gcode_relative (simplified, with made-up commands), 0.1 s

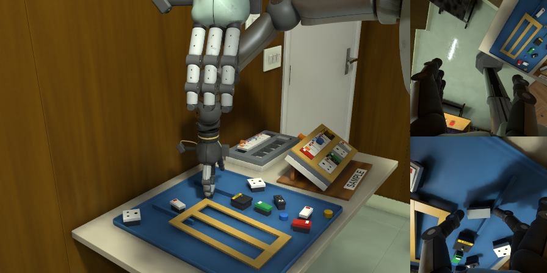R 576 -226 35, 0 -1 -100, 10 -99 1, 54, tips 0 -37 145, 23 102 129, 0 35 146, -23 103 129. L 418 247 456, 0 0 -100, 0 -100 0, 126, tips 0 76 145, 23 -74 147, 0 -74 147, -23 -74 147. Base. Camera 279 813 598, 27 -90 -35, -96 -28 -2

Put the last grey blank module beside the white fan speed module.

T1 G91 G1 X0.0 Y0.0 Z0.0 A0.0 B0.0 C0.0 S53.1
T1 M100 (thumb) 0.0 2.9 -0.2
T1 M100 (middle) 0.0 -2.2 -0.2
